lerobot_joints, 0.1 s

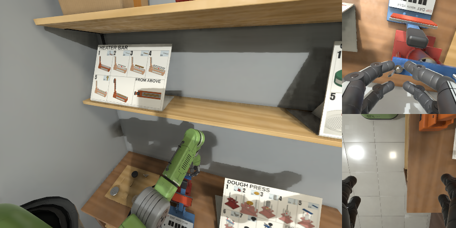R joints 70 -20 91 43 118 150 46, 219 -582 233, 0 0 -100, 100 3 0, 126, tips 18 -74 147, 18 74 147, -18 74 147, -18 -74 147. L joints -17 5 76 33 118 150 55, 540 56 253, 0 0 -100, -17 99 0, 14, tips 18 15 146, 18 -15 146, -18 -15 146, -18 14 147. Torso joints 751. Base. Camera 119 27 863, 82 28 -49, 32 -95 0
{"right_j1.pos": 70.3, "right_j2.pos": -19.9, "right_j3.pos": 90.7, "right_j4.pos": 42.7, "right_j5.pos": 118.3, "right_j6.pos": 149.8, "right_j7.pos": 46.2, "right_grip.pos": 100, "right_thumb_x.pos": 18.4, "right_thumb_y.pos": -73.8, "right_thumb_z.pos": 146.7, "right_index_x.pos": 18.4, "right_index_y.pos": 73.7, "right_index_z.pos": 146.7, "right_middle_x.pos": -18.4, "right_middle_y.pos": 73.7, "right_middle_z.pos": 146.7, "right_ring_x.pos": -18.4, "right_ring_y.pos": -73.7, "right_ring_z.pos": 146.7, "left_j1.pos": -17.1, "left_j2.pos": 4.6, "left_j3.pos": 75.7, "left_j4.pos": 33.4, "left_j5.pos": 117.8, "left_j6.pos": 150.3, "left_j7.pos": 54.6, "left_grip.pos": 11, "left_thumb_x.pos": 18.4, "left_thumb_y.pos": 14.9, "left_thumb_z.pos": 146.2, "left_index_x.pos": 18.4, "left_index_y.pos": -14.6, "left_index_z.pos": 146.5, "left_middle_x.pos": -18.4, "left_middle_y.pos": -14.6, "left_middle_z.pos": 146.5, "left_ring_x.pos": -18.4, "left_ring_y.pos": 14.4, "left_ring_z.pos": 146.6, "t1.pos": 750.7, "forward.pos": 0.0, "left.pos": 0.0, "turn_left.pos": 0.0}

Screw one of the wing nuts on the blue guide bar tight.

{"right_j1.pos": 70.3, "right_j2.pos": -19.9, "right_j3.pos": 91.0, "right_j4.pos": 42.5, "right_j5.pos": 118.2, "right_j6.pos": 150.0, "right_j7.pos": 46.1, "right_grip.pos": 100, "right_thumb_x.pos": 18.4, "right_thumb_y.pos": -73.8, "right_thumb_z.pos": 146.7, "right_index_x.pos": 18.4, "right_index_y.pos": 73.6, "right_index_z.pos": 146.7, "right_middle_x.pos": -18.4, "right_middle_y.pos": 73.6, "right_middle_z.pos": 146.7, "right_ring_x.pos": -18.4, "right_ring_y.pos": -73.6, "right_ring_z.pos": 146.7, "left_j1.pos": -17.2, "left_j2.pos": 5.0, "left_j3.pos": 75.2, "left_j4.pos": 33.9, "left_j5.pos": 116.7, "left_j6.pos": 151.6, "left_j7.pos": 81.3, "left_grip.pos": 11, "left_thumb_x.pos": 18.4, "left_thumb_y.pos": 14.3, "left_thumb_z.pos": 146.2, "left_index_x.pos": 18.4, "left_index_y.pos": -14.8, "left_index_z.pos": 146.4, "left_middle_x.pos": -18.4, "left_middle_y.pos": -14.2, "left_middle_z.pos": 146.5, "left_ring_x.pos": -18.4, "left_ring_y.pos": 14.5, "left_ring_z.pos": 146.6, "t1.pos": 749.4, "forward.pos": 0.0, "left.pos": 0.0, "turn_left.pos": 0.0}
